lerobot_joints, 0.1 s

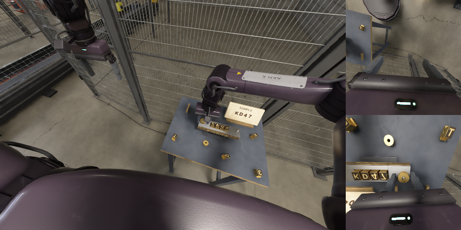R joints 97 23 -109 93 -74 5 161, 485 -84 84, 0 -1 -100, 3 100 -1, 39. L joints -21 137 27 99 -80 42 123, 461 356 336, 0 0 -100, 0 100 0, 110. Torso joints 772. Base. Camera 127 15 622, 56 11 -82, 19 -98 0
{"right_j1.pos": 96.6, "right_j2.pos": 23.4, "right_j3.pos": -108.9, "right_j4.pos": 92.8, "right_j5.pos": -73.7, "right_j6.pos": 5.0, "right_j7.pos": 161.1, "right_grip.pos": 35, "left_j1.pos": -20.7, "left_j2.pos": 136.9, "left_j3.pos": 27.0, "left_j4.pos": 98.9, "left_j5.pos": -79.7, "left_j6.pos": 42.1, "left_j7.pos": 122.8, "left_grip.pos": 100, "t1.pos": 771.8, "forward.pos": 0.0, "left.pos": 0.0, "turn_left.pos": 0.0}

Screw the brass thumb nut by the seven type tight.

{"right_j1.pos": 97.1, "right_j2.pos": 23.1, "right_j3.pos": -109.6, "right_j4.pos": 92.8, "right_j5.pos": -73.2, "right_j6.pos": 5.4, "right_j7.pos": 155.1, "right_grip.pos": 35, "left_j1.pos": -20.7, "left_j2.pos": 136.9, "left_j3.pos": 27.0, "left_j4.pos": 98.9, "left_j5.pos": -79.7, "left_j6.pos": 42.1, "left_j7.pos": 122.8, "left_grip.pos": 100, "t1.pos": 771.9, "forward.pos": 0.0, "left.pos": 0.0, "turn_left.pos": 0.0}
